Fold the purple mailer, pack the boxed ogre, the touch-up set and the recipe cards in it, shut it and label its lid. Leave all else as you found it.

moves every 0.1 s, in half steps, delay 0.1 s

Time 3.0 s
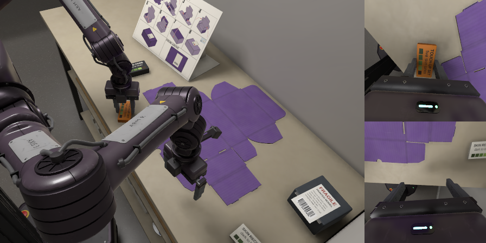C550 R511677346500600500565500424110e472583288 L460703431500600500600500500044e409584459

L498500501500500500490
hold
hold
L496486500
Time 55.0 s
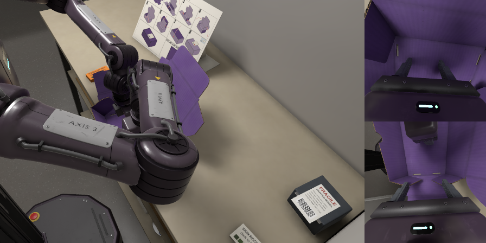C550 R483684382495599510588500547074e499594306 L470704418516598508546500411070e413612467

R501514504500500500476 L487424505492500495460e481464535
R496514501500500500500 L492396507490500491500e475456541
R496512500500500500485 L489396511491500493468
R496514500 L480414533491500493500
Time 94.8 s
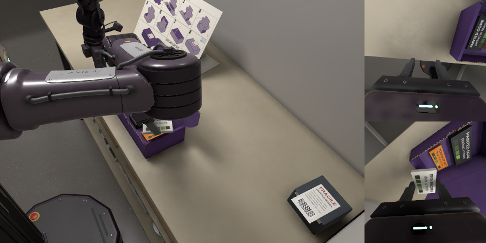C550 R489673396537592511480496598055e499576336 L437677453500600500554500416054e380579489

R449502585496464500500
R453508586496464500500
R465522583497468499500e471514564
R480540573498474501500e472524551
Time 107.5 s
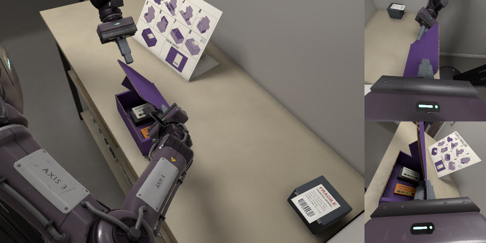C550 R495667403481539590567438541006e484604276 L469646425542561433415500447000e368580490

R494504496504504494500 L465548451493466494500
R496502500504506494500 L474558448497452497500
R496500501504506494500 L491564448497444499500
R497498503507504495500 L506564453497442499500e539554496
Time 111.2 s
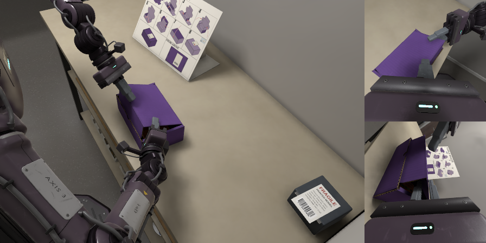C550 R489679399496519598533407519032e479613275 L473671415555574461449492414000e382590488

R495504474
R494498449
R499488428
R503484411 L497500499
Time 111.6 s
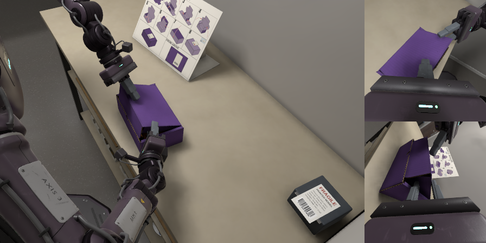C550 R488678389496519598532407519032e476608269 L474671416554575460448492415000e383590488

R503482409
R501486444
R498496484
R499498503
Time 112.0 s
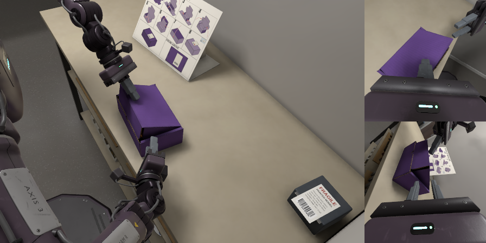C550 R489676376496519598532407519032e473601263 L474671416554575461449492415000e383590488

R499498503
hold
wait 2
R496500501
hold
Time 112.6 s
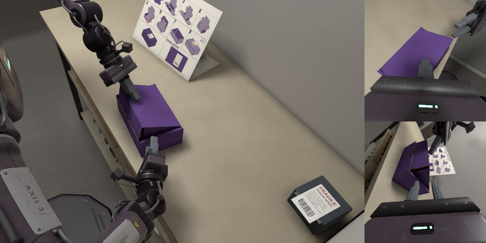C550 R489676377496519598532407519032e473602263 L474671416554575461449492415000e383590488

hold
hold
R528484490508506522504 L490518497505504507500
R559470476517514547500 L485536493511506513500
R571468467520516554500 L485542493513504517500
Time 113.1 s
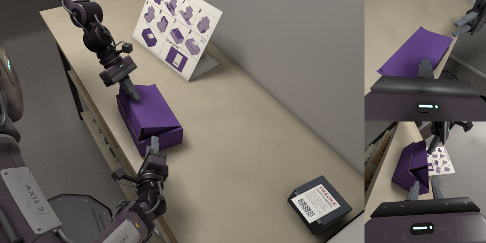C550 R493674375498514599544411513032e473602263 L473674416550577461447492415000e386591487

R571468467520518554500 L487540494513502517500
R572468465521518556500 L490536495512500515500e546502487
R570470463521518556500 L492532496509500512500e542502487
R570472463522518554500 L495520498
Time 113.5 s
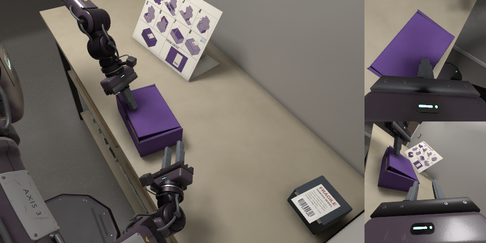C550 R510667367508499600577437493036e470605262 L471682414541586469447494415000e395591485

R568474464524520553500 L496510500
R565478463524520553500
R563482464526520552500 L499496503499502498500
R561486464527522550500 L503466509497510491500
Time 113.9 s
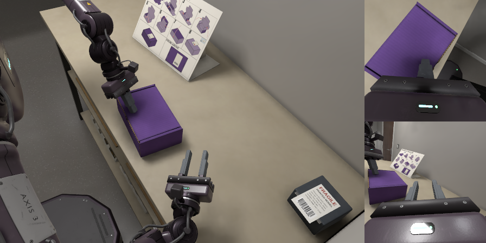C550 R525662359525488596593475473036e467610262 L471685414539587469447494415000e395592485

R560490465529522549500 L515434522491520482500
R558492466531522548500e491526510 L531442548490524478500
R558494466531522548500 L545466571490524478500
R558498466531520548500 L555480580488524479500e491488503
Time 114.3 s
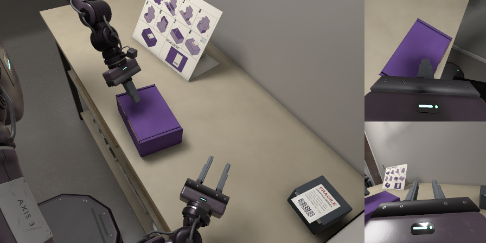C550 R538661351546481587589518457036e465615264 L476674422545579458435497424000e386588488

R559504463533520548500 L554482576489520481500
R559508463535520547500 L530488546493512488500
R559510463535520547500 L507494514
R557512464533520548500
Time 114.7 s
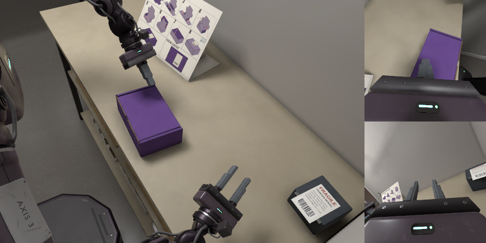C550 R552662343565481574568558455036e462619265 L485672435547571447426500433000e386587488

R557516464533520548500
R560522467535520547500
R564526470535518547500
R564528470535518547500e510508515
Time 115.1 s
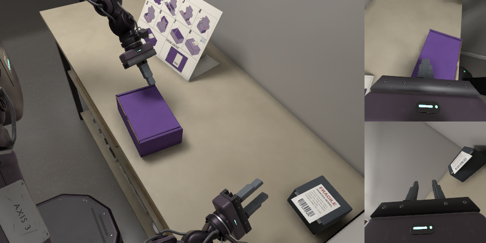C550 R566667335580490559535588467036e462622267 L485671434547571448426500433000e386587488

R561528469533518548500e514504514
R559526469533518548500e514504514
R555524471531518544500e516504515
R534514483521510527500
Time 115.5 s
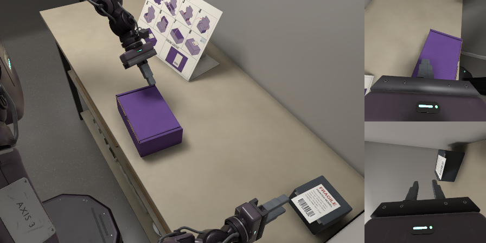C550 R580673328588506547498599490036e464623270 L485671434547571448426500433000e386587488

R509504495505504509500
R497496499
hold
hold
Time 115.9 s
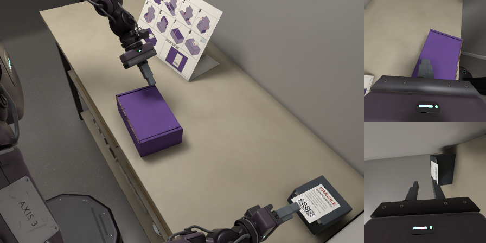C550 R583675327589511544490599495036e465622270 L485671434547571448426500433000e386587488

hold
R507522506
R517548511
R525556516
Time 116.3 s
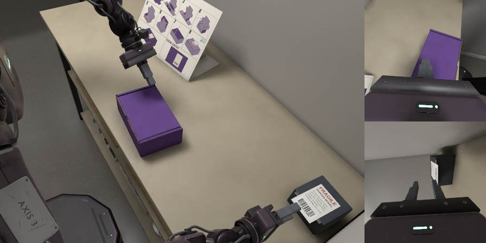C550 R584678327589511544491599495036e466627275 L485671434547571448426500433000e386587488

R532544518
R539526524
R544508526500500500464 L496498500
R533498520
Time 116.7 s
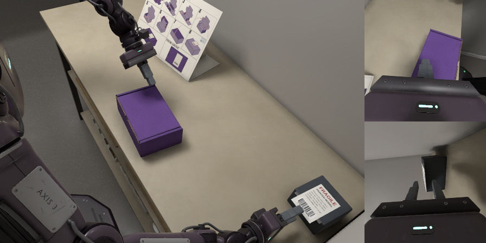C550 R593687332589510545491599495036e472632291 L485671434547571448426500433000e386587488

R516496509
R503496503
hold
hold
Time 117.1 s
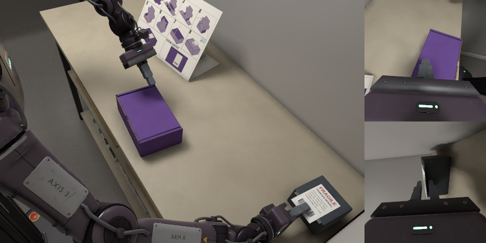C550 R597687334589510545491599495003e474632295 L485671434547571448426500433000e386587488

hold
hold
hold
hold
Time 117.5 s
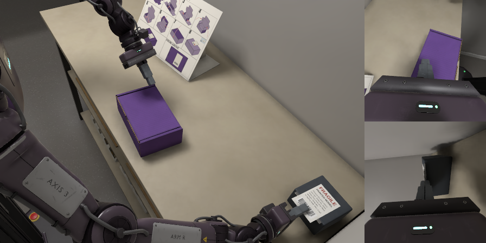C550 R597686334589510545491600496000e474632295 L485671434547571448426500433000e386587488

R497492499
R494478496
R481448490
R462430484e479464410
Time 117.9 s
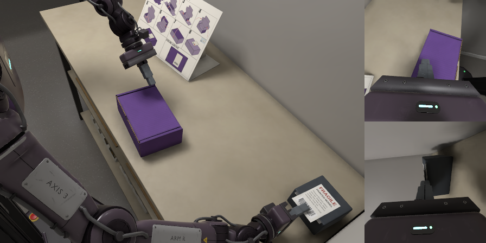C550 R597683334589510545491599495000e472630287 L485672434547571448426500433000e386587488

R441434503e478462417
R423456529
R416476548
R415484557500500500500
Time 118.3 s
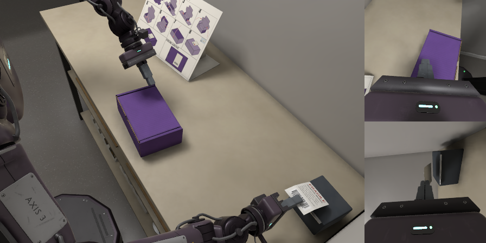C550 R583672336589511544490599495000e465623271 L485671434547571448426500433000e386587488

R413490560
R412490556500498500500e484498487
R411490554501498502500
R413488554
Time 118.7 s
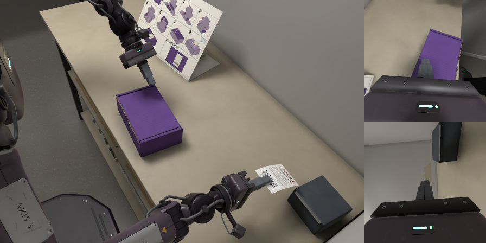C550 R564670349589512545490599495000e461622267 L485671434547571448426500433000e386587488

R412490556500500500500
R412490556500500500500
R414492555e483524513
R414492555500500500500
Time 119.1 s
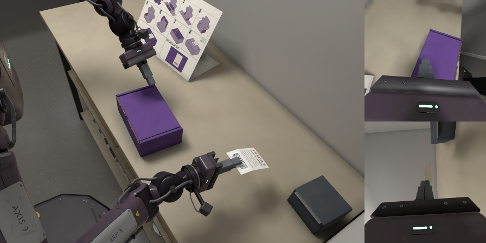C550 R545668361589513545488599495000e456627268 L485671434547571448426500433000e386587488

R414492555
R412494556501500502500
R412496556
R414498555e470542539
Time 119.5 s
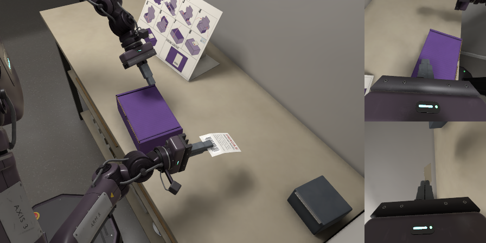C550 R526667374588514545487599495000e449635274 L485671434547571448426500433000e386587488

R414498555500500500500e470542545
R415498557e461542551
R415502557e456540555
R414502555e453536558
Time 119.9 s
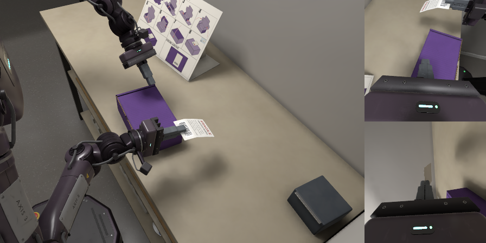C550 R508667386588514545487599495000e441644284 L485671434547571448426500433000e386587488

R414504555499500498500e451534559
R414506555501500497500e450530561
R416506555500500496500e450524561 L506502483
R418510554500500496500e432516559 L516508462
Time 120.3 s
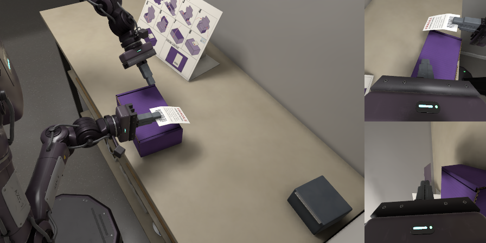C550 R489668399589513545488599495000e430650297 L485672434547571448426500433000e387587488

R434536541501500497500e433510550 L522514451
R460566524 L524512449
R480562510 L525510448
R494534500 L524512449
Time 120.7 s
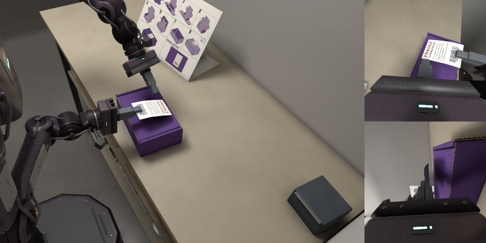C550 R477678408589511544490599495000e419652306 L490674424547571447426500433000e395591485

R499512496 L516508462
R499502496500500500500
R499500498
hold
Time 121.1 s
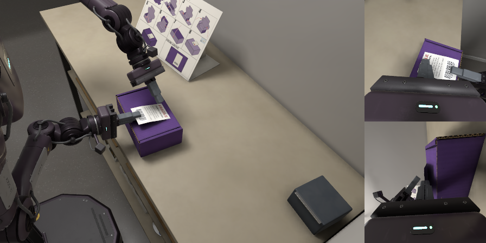C550 R477681407589511544491599495000e419652306 L493676418547571448426500433000e398592483

hold
hold
hold
R502498495 L500498496
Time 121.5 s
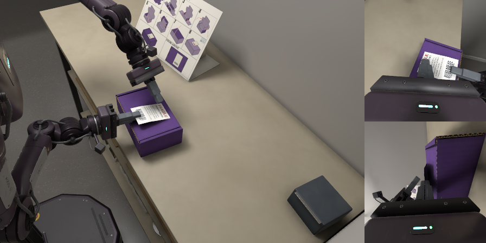C550 R477681408589511544490599495000e419652306 L493676418547571448426500433000e398592483

hold
L501498497
hold
hold
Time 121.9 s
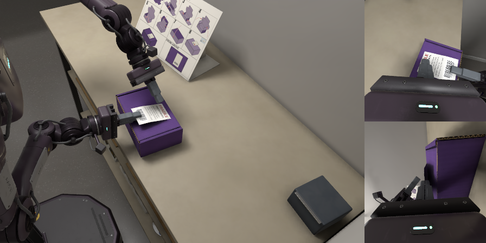C550 R477681407589511544490599495000e419652306 L493676418547571448426500433000e399592483

L499520498
R500500500 L500540500
L499544498
R499498498500500500513 L499536498
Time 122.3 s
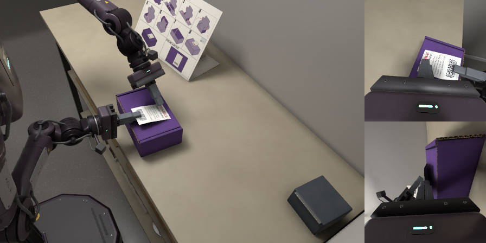C550 R477681408589511544490599495000e419652306 L493682419547571448426500433000e400596482

L497520499
hold
L498510501
hold
